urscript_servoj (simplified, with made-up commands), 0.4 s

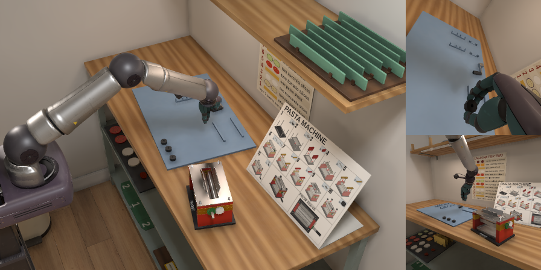R joints 0 64 10 61 35 38 -81, 707 166 142, 0 1 -100, 52 86 1, 18, tips 15 31 124, 23 64 126, 6 63 126, -10 43 56, -22 42 51. Torso joints 842. Base. Camera 64 -1123 1290, 33 68 -65, 89 -45 -1
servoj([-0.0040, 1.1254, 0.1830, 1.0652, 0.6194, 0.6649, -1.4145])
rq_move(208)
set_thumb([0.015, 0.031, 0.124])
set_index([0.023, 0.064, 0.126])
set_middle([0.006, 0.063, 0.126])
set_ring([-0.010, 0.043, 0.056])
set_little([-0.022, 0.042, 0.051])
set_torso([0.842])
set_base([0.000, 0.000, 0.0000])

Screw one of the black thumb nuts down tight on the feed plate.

servoj([0.2295, 1.0731, 0.2449, 1.0989, 0.5422, 0.9344, -1.6913])
rq_move(247)
set_thumb([0.017, 0.048, 0.118])
set_index([0.022, 0.055, 0.123])
set_middle([0.006, 0.054, 0.122])
set_ring([-0.010, 0.043, 0.055])
